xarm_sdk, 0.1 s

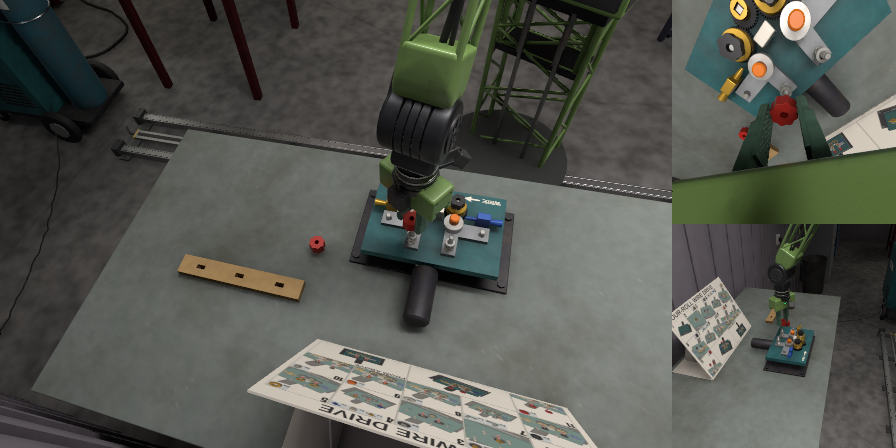R 843 184 975, -1 0 -100, 11 99 0, 31. Base. Camera 1199 422 1648, -34 -42 -84, -67 73 -10
arm.set_servo_cartesian([843.2, 184.1, 975.2, -179.8, -0.3, 173.8])
arm.set_gripper_position(249)
base.move(0.0, 0.0, 0.0)

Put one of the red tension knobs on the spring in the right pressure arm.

arm.set_servo_cartesian([842.4, 187.5, 975.2, -180.0, -0.2, 173.7])
arm.set_gripper_position(159)
base.move(-0.1, 0.2, 0.0)
